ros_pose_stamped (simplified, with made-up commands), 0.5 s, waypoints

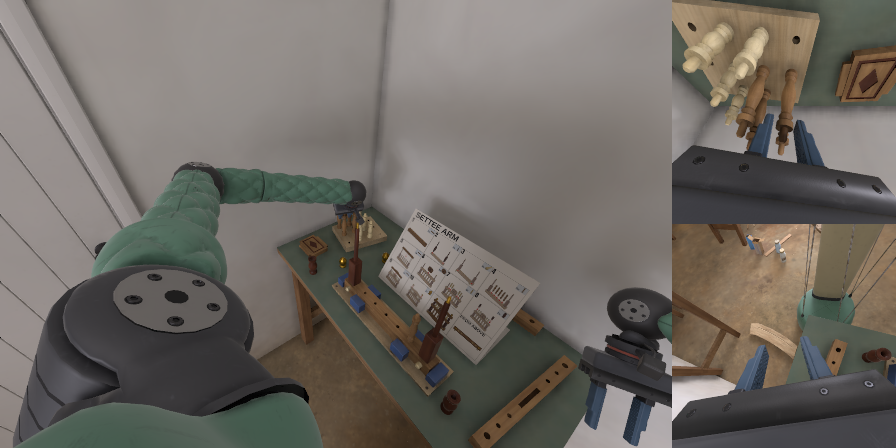R 590 -131 248, -62 -26 -74, -39 92 0, 46. L 782 752 138, 24 47 -85, -89 45 0, 29. Base. Camera 123 70 833, 52 59 -62, 74 -67 0
right_pose: {position: {x: 0.5902, y: -0.1309, z: 0.2482}, orientation: {x: 0.186, y: -0.914, z: 0.072, w: 0.352}}
right_gripper: {position: 0.0456}
left_pose: {position: {x: 0.7816, y: 0.7518, z: 0.1377}, orientation: {x: -0.502, y: 0.819, z: 0.145, w: 0.237}}
left_gripper: {position: 0.0292}
base: {forward: 0.0000, left: 0.0000, turn_left: 0.000}

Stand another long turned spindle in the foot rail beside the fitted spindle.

right_pose: {position: {x: 0.5898, y: -0.1315, z: 0.2483}, orientation: {x: 0.186, y: -0.914, z: 0.072, w: 0.352}}
left_pose: {position: {x: 0.7811, y: 0.7529, z: 0.1483}, orientation: {x: -0.502, y: 0.819, z: 0.145, w: 0.238}}
left_gripper: {position: 0.0000}
